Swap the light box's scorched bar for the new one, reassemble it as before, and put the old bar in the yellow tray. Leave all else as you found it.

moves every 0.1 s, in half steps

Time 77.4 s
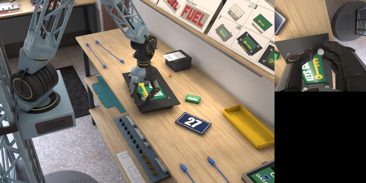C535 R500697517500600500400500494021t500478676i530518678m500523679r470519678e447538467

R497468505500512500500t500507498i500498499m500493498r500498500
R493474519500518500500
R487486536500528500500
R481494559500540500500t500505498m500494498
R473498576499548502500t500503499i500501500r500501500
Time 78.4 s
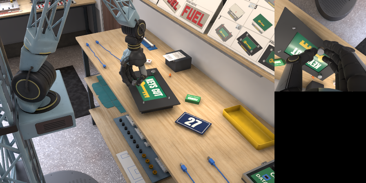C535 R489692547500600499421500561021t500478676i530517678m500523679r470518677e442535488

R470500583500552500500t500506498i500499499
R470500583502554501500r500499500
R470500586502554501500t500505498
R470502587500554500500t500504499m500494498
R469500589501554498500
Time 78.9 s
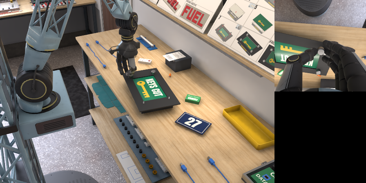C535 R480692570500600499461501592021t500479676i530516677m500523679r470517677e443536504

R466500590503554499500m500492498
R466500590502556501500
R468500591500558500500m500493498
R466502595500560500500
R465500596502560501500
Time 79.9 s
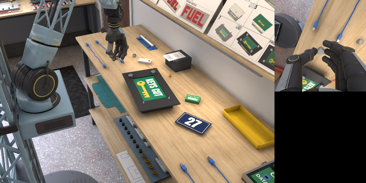C535 R462697619500600499565501576021t500479676i530516677m500523679r470518677e437547541

R496582514502550501500
R499574502502538501500
R502552496501518498500e512522526
R502526496e508512511
R501510498
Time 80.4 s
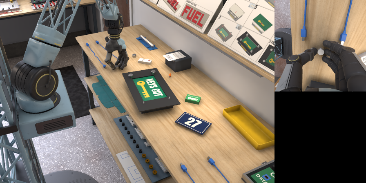C535 R462713621500600499583501555021t500479676i530516677m500523678r470518677e440554551

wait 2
Rt500503499m500496499
Rt500501500m500499500
Rt500499500m500501500
Ri500501500r500501500
Rt500498500i500502500m500501500r500502500
Rt500498500m500502500
Rt500495500i500504500m500504500r500504500
Rt500490500i500508500m500508500r500508500
Rt500489500i500509501m500509500r500507501
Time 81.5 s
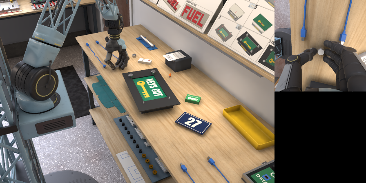C535 R462713621500600500583500555026t500476675i530520677m500525678r470522677e440554551

Rt500489501
Rm500506501
hold
Rt500500501m500498500
Rt500503500i500499500m500499500r500499500
Rt500508498i500497499m500497499r500497499
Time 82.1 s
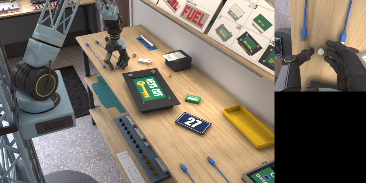C535 R461713621500600499583500555039t500468676i530526678m500531678r470526678e439554551

Rt500513497i500494499m500494499r500495499
R501498498502502501500t500512497r500495499
R499476497500512500500t500505499i500499500m500497500r500499500
R499448497500526500500t500495502i500504501m500501501r500504501
R498426499500552500500t500491502i500507501m500503501r500506501
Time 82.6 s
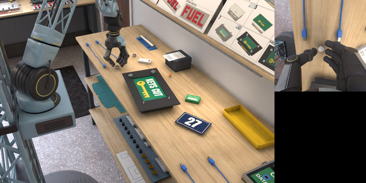C535 R461708621500600500588500547025t500478674i530523677m500526677r470523677e437552548

R503418493500574500500t500491502r500506501
R510426478500580500500
R520444458499580502500
R529470439499582502500
R535488426498584499500
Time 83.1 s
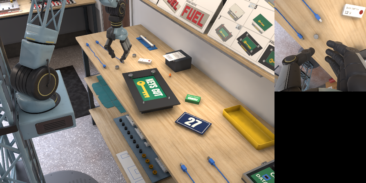C535 R466692612500600500597500475035t500470676i530528678m500528678r470529678e426542539

R538498420498584499500
R538498420500586500500
R539500419499586502500
R539500419497586501500
R538502420498586499500
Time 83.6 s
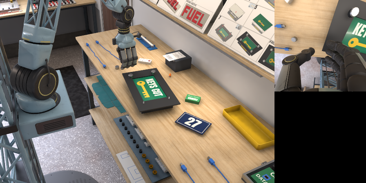C535 R477691588500600500540500408036t500470676i530528678m500528678r470529678e422538532

R536500424498582499500
R530498432498570499500
R522500449498554499500
R513500473498528499500
hold
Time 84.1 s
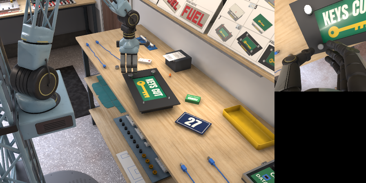C535 R483691575500600500492500400036t500470676i530528678m500528678r470529678e421536529

hold
hold
R500522500500500500500
R502542501t500503500i500499500m500499500r500498500
R502546501t500501500r500499500
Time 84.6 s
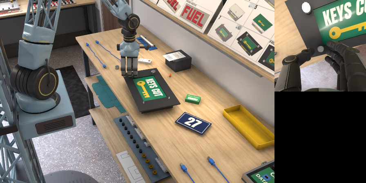C535 R483696575500600500492500400035t500470676i530528678m500528678r470528678e423538532

R500536500t500503500r500498500
R498520499t500499500r500499500
Rt500499500r500500501
Rr500501500
hold
Rt500500501i500499500m500499500r500499500
R500502500t500502500
R500500500t500508498i500496499m500496499r500496499
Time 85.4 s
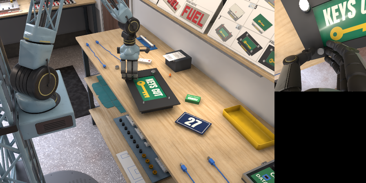C535 R483700575500600500492500400032t500472676i530527678m500527678r470527678e425539534

Rt500514495i500493498m500493498r500492498
Rt500515495i500492498m500492498r500491498
Rt500512496i500493498m500493498
Ri500495499m500492498r500495499
Rm500491498
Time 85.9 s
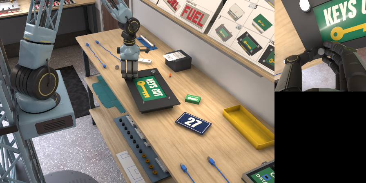C535 R483700576500600500492500400021t500480673i530518675m500524677r470517676e425540535

Rt500510497i500498500r500497500
R501498498500494500500i500498500m500490498
R499498497500460500500
R499498497500422500500t500511497i500498500m500489498r500498500
R499500497500406500500m500488497
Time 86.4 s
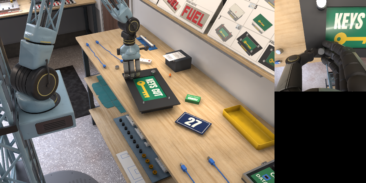C535 R483700576500600500530500405020t500481674i530515675m500524678r470514676e427539532

R499500497500404500500i500498500
R501500498500402500500t500512496m500487497r500498500
R501500498500402500500i500498500
R501500498500402500500m500486496
R501500498502402501500
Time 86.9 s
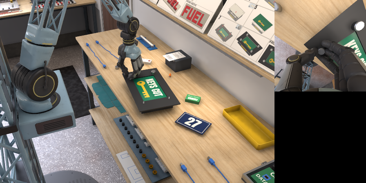C535 R483700575500600499590499457020t500481674i530513675m500525679r470512676e432538526

R502500496502404501500e531500468
R503500499500404500500t500509497m500486496
R503500499500402500500i500501500r500501500
R503500499500402500500t500508497m500487496
R503500499500402500500i500501501
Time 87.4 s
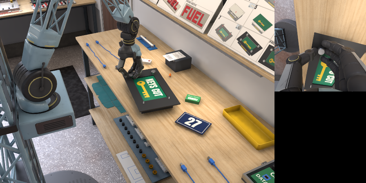C535 R483700574500600499585500553020t500481675i530513675m500524679r470513676e439539519

R502500501502402501500t500508498i500501501m500488497
R502500501502402501500
R502500501500402500500
R501500503500404500500t500507497r500501500
R501500503500404500500t500506498i500501500m500490497r500502501
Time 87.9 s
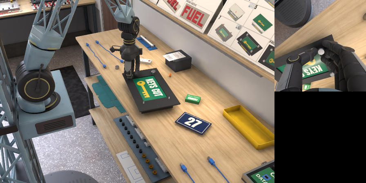C535 R483700574500600499511501599020t500480675i530514676m500524679r470513676e446540513

R500500500502402501500t500505498i500502500m500491497
R500500500502398501500r500502501
R500500500500398500500e539514465
R499502502500398500500t500506498m500490497
R499502502500398500500t500508497i500499500r500499500
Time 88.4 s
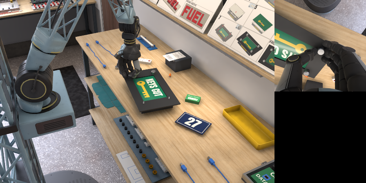C535 R484700574500600499426500567021t500479675i530516676m500523679r470515677e455543504

R499500502502398501500t500509497m500490497
R500500500502398501500
R498500499500398500500i500499500
R497500501500398500500
R497502501500400500500t500508497
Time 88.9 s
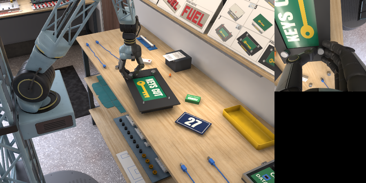C535 R484700575500600500402500478020t500479675i530515676m500523679r470514677e466548495

R498502499500402500500i500501500m500491497
R498500499500426500500t500504499m500495499
Rt500500501i500501500m500499500
R498500499499504502500t500499500m500501500r500501500
R498502499499526502500
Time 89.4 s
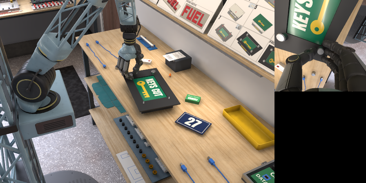C535 R484700575500600500416500445023t500477676i530515676m500524679r470514677e472552490

R499502497500550500500t500499499i500501500m500501500r500502500
R499500497500578500500i500502500m500501500r500502500
R499498497500594500500t500495499i500506500m500506499r500506500
R501498498500600500500t500495500i500508501m500504500r500509501
R499498497500600500500t500494500i500508501m500502499
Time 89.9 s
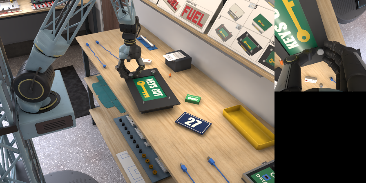C535 R484700575500600500402500521032t500473675i530521677m500528678r470521677e463546498

R498500499500600500500t500498500i500505501m500499500r500506501
R500500500498600499500i500503501m500498500
R500500500497600501500t500501500
R498498499500600500500
R498500499500600500500
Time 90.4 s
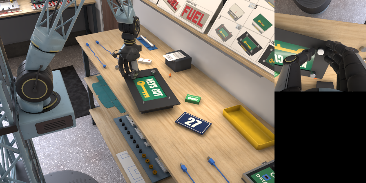C535 R483700574500600500452500588031t500472675i530525678m500526678r470525678e452542507

R498498499500598500500
R499500502500596500500e476494522
R497500501500596500500
R498500499500596500500
R499500502500596500500
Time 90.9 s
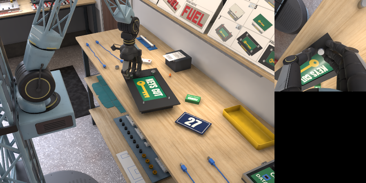C535 R483700575500600500550500587031t500472675i530525678m500526678r470525678e445540514

R499500502500596500500
R499500502500594500500
R499500502500594500500
R499500502499596502500
R500500500499596502500
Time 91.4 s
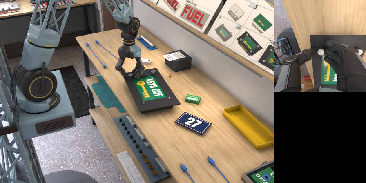C535 R483700575499600500597501523031t500472675i530525678m500526678r470525678e438539521

R500500500498596499500
R500500500498596499500
R501500503500596500500
R502500501500596500500
R502500501500596500500
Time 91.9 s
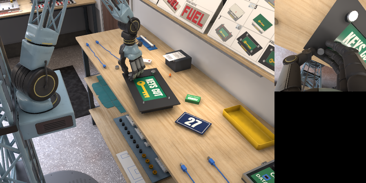C535 R483700575499600500571501429031t500472675i530525678m500526678r470525678e432539527

R500500500500594500500
R502500501498594499500t500502500i500497500m500496499r500497500
R500500500498596499500t500504500i500496500m500495499r500496500
R502500501500588500500i500496500m500495500r500496500
R501500498500552500500t500504500i500496500m500501500r500496500
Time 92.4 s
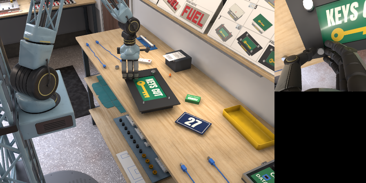C535 R483700575500600500499500400026t500475675i530522678m500524678r470522678e425539534

Rt500504500i500496500m500501500r500496500
hold
Rt500504498i500498499m500495499
R500500500500490500500t500510496i500496498m500491498r500497498
R500500500500456500500t500513495i500495498m500490497r500495498
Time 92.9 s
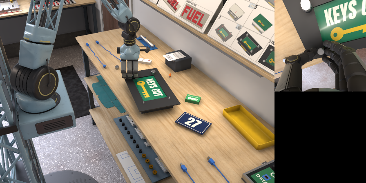C535 R483700575500600500499500400021t500479675i530517677m500523678r470517677e425539534

R498500499500420500500t500511496m500492498r500496498
R498498499500406500500m500491498
R498498499500404500500m500490498r500498500
R499500497502404501500t500509497i500499500e529496467
R501500498502404501500m500489497
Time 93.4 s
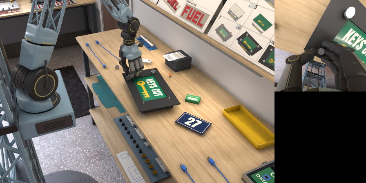C535 R483700575500600499571500429021t500480674i530514676m500524678r470514676e431539528

R501500498502404501500
R500500500500404500500
R501500498500404500500
R501500498502404501500
R500498500502406501500
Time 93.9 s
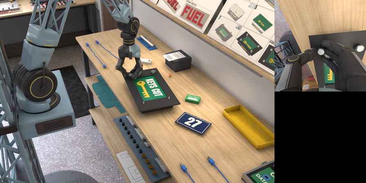C535 R483700575500600500599500513021t500480675i530513676m500524678r470513676e437538522

R500498500500406500500
R500500500500404500500
R500500500500404500500
R500500500499404502500
R500500500499404502500
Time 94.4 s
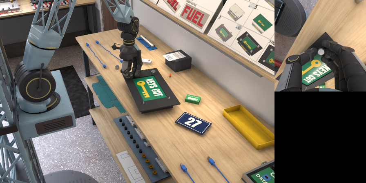C535 R483700574500600499543501590021t500480675i530513676m500524678r470513676e443539515

R500500500502404501500
R500500500502404501500e533508467
R500500500500404500500
R500500500500402500500
R499500502500400500500
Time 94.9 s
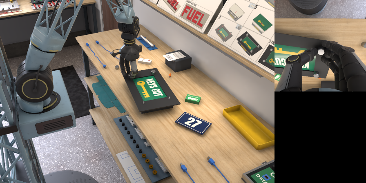C535 R484700574500600500454500589021t500480675i530513676m500524679r470513676e451541507

R499500502499400502500
R499500502499400502500
R497500501500400500500
R497500501500400500500i500499500m500489497
R497500501500400500500t500509497
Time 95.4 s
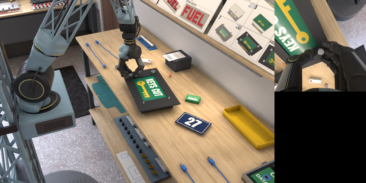C535 R484700575500600500401500514021t500479675i530513676m500523679r470513676e461546499

R497500501500400500500e547528458
R498500499500402500500
R498500499499404502500
R498500499499432502500t500504499m500495499
Rt500499500m500500499
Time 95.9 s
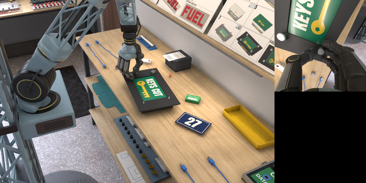C535 R484699575500600500420500440021t500479675i530512676m500524679r470513676e472553490

R496500498500510500500i500501500m500500499r500501500
R499502497500530500500t500499500i500502500m500501500
R499500497500552500500m500501500r500502500
R499500497500580500500t500499499i500503500m500502500r500503500
R498500499500596500500t500495500i500506501m500504500r500507501
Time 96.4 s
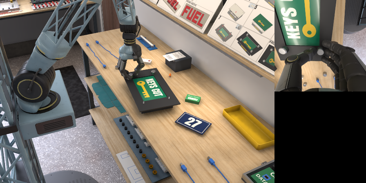C535 R484700575500600500403500476025t500476675i530514676m500525679r470515676e467549494

R498500499500600500500t500494500i500509502m500502500r500509502
R501498498500600500500t500494501i500509502r500508502
R499498497500600500500t500498500i500507501r500506501
R498498499500602500500m500499499
R498500499499600502500t500501500
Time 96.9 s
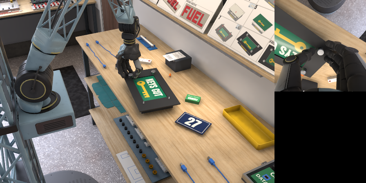C535 R483700574500600500424500565032t500471676i530525678m500527678r470525678e456543503

R500500500500600500500r500501500
R500500500500600500500
R497498501500598500500
R497500501500596500500
R498500499500596500500
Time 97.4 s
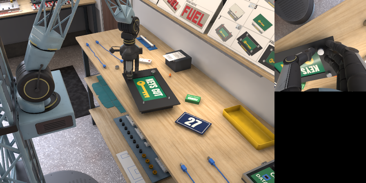C535 R483700575500600500517500598031t500472676i530526678m500526678r470526678e447540511

R498500499499596502500
R499500502499594502500
R499500502498594499500
R499498502498596499500
R499498502500596500500
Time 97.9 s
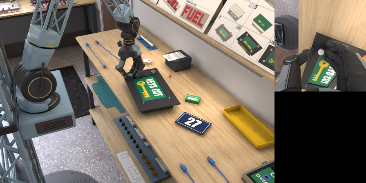C535 R483700575499600500589501546031t500472676i530526678m500526678r470526678e440539519

R502500501500596500500
R500500500500596500500
R499500502500596500500
R499500502498596499500
R502500501498596499500
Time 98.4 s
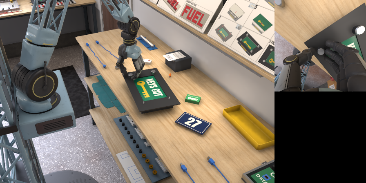C535 R483700575500600500591500458031t500472676i530526678m500526678r470526678e434538525

R502500501500594500500
R502500501500594500500e484502519
R500502500500596500500
R500502500500596500500t500503500i500497500m500497500r500497500
R500500500500596500500t500504500i500496500m500496500r500496500
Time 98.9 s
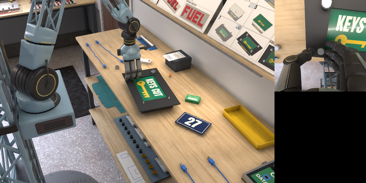C535 R483700575500600500522500403029t500473676i530524678m500525678r470525678e428539531

R502498501498584499500t500504500r500496500
R502498501498548499500t500504500i500496500m500501500r500496500
R500500500500514500500t500501500i500500501m500499500r500500501
Rt500502499i500499500m500498499r500499500
Rt500507498i500497499m500494499r500497499
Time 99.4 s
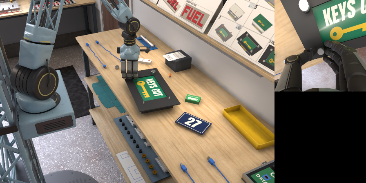C535 R483700575500600500492500400025t500476676i530522678m500524678r470522678e425539534

R500500500500486500500t500512496i500494498m500492498r500494498
R500500500500452500500r500494498
R500498500500420500500i500496499m500491498
R498498499500404500500m500490498
R499498497500402500500i500498500r500498500
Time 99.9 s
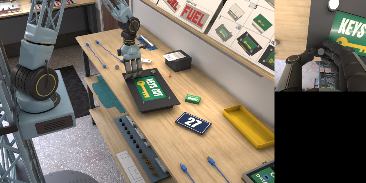C535 R483700575500600499551500414021t500480675i530515676m500524678r470515676e429539531

R499498497502404501500t500509497m500489497
R501500498502404501500t500510497
R501500498500404500500i500499500r500499500
R500500500500404500500m500489497
R500500500502404501500
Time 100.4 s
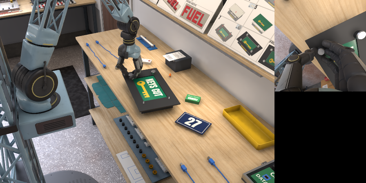C535 R483700575500600499599500487021t500480675i530514676m500524679r470514676e434538524

R501500498502404501500t500509497
R501500498502404501500t500508497m500490497
R500500500500406500500t500507497i500501500r500501500
R500500500500406500500t500506498e529504472
R500500500500404500500
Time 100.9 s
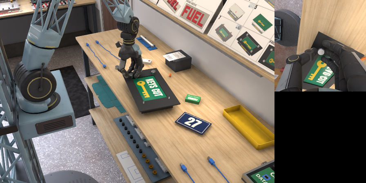C535 R483700575500600499577500563021t500480675i530514676m500524679r470514676e441539518

R500500500502404501500
R500500500502404501500t500507497
R500500500500404500500
R502500501500404500500
R502500501499402502500t500508497
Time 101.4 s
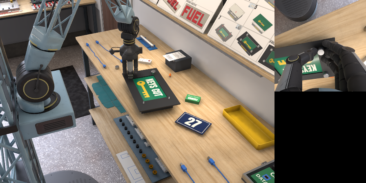C535 R483700574500600500497500600021t500479675i530515676m500523678r470514676e448540510

R502498501500402500500t500510497i500499500m500490497r500499500
R502498501500400500500
R500500500500400500500
R502500501500400500500
R499500502500400500500t500508497
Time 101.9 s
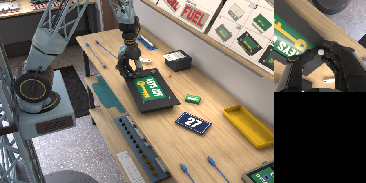C535 R484700574500600500417500556020t500480675i530514676m500523678r470514676e457544502

R499500502500400500500t500507498i500501501m500492498r500501501
R499500502500400500500t500506498e546524460
R497500501501400503500t500505498i500502500r500502500
R497500501501402503500t500505498m500493498
R497500501500406500500t500504499i500502500m500494498r500502500
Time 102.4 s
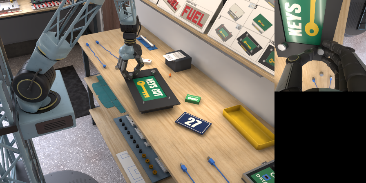C535 R484699575500600500410500457021t500478676i530516677m500523679r470515676e469550492

R497500501500436500500t500502499i500500501m500498499r500500501
R498500499500478500500t500501500m500501500
R498500499500512500500t500499500
R498500499500530500500i500501500m500501500r500501500
R498500499500556500500t500499500m500501500
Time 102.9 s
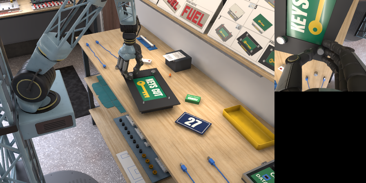C535 R484700575500600500411500454025t500477676i530516678m500524679r470516677e471552491

R499500497500582500500t500499500i500503500m500502500r500503500
R499500497500596500500t500495500i500507500m500505500r500507500
R501498498500600500500t500494499i500508500m500503499r500508500
R501498498500602500500i500507500m500501499r500507500
R498500499499602502500t500498500m500499500
